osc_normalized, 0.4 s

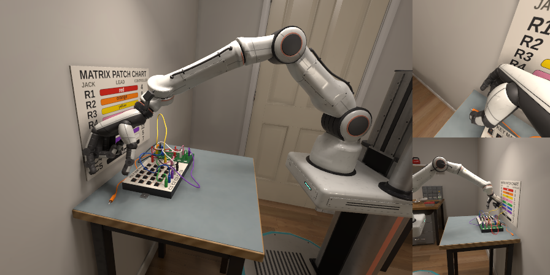R 835 192 110, -5 43 -90, 99 11 -1, 46, tips 22 20 177, 21 113 178, 9 62 106, -14 57 93, -31 55 84. Base. Camera 557 677 413, 0 -94 -34, -100 -3 9

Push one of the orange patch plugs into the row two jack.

[-0.002, 0.000, -0.035, 0.000, 0.000, 0.000, 0.32, 0.000, 0.000, 0.000, 0.000, 0.000, 0.000, 0.000, 0.000, 0.000, 0.000, 0.000, 0.000, 0.000, 0.000, 0.000, 0.000, 0.000, 0.000]
